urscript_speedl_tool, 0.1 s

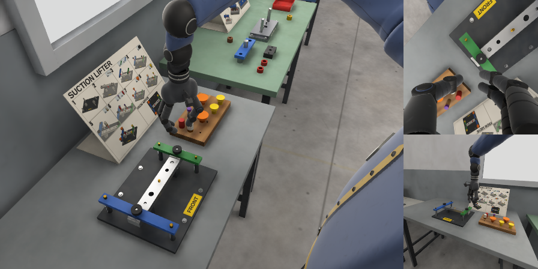R -67 688 743, -2 100 -1, -93 -2 -36, 33, tips 0 -28 176, 15 27 178, -15 27 178. Base. Camera 856, 0 71 71, 100 0 0

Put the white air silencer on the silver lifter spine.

speedl(in_tool([-0.134, -0.125, -0.003, -0.02, 0.03, -1.46]), a=5)
rq_move(200)
set_thumb([0.000, -0.012, 0.001])
set_index([0.000, 0.000, 0.000])
set_middle([0.000, 0.000, 0.000])
set_base([0.000, 0.000, 0.00])
